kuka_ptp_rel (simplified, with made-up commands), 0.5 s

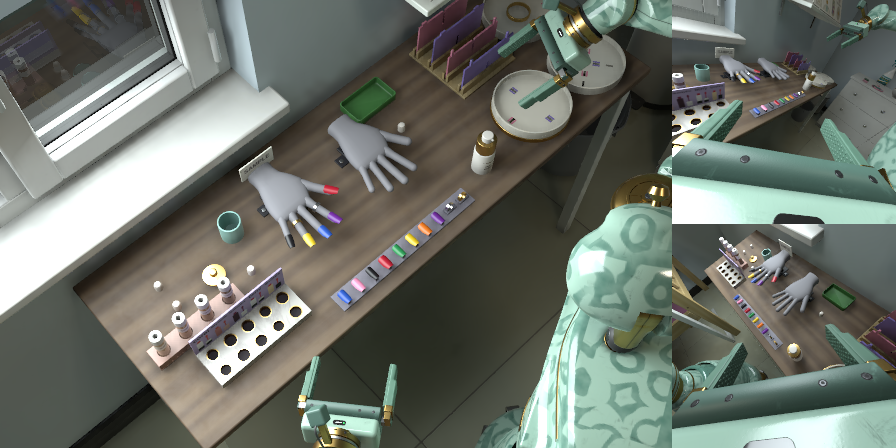R joints 81 123 -75 112 -57 64 -77, 356 -511 1016, 59 43 -68, 56 -83 -4, 110. L joints 23 38 -21 127 -106 62 -52, 426 67 938, 21 -95 -24, -96 -24 11, 110. Torso joints 249. Base. Camera 247 445 2164, 22 -43 -88, -92 -39 -4

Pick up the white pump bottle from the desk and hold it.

R: PTP_REL {A1 1.12, A2 -0.27, A3 -0.89, A4 -0.38, A5 -1.86, A6 1.05, A7 -1.51}
L: PTP_REL {A1 -0.10, A2 -0.04, A3 -0.06, A4 -0.13, A5 0.04, A6 -0.04, A7 -0.18}
SET_torso({t1 0.9})
